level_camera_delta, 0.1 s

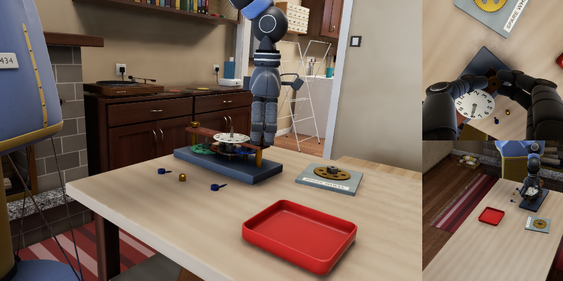R 125 194 733, 0 100 0, -9 0 -100, 14, tips 0 -20 158, 15 16 160, -15 18 160. Camera 278, 1 26 97, 100 -4 0

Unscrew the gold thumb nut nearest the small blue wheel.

R500500502501454499486t500505497i500491496m500494498
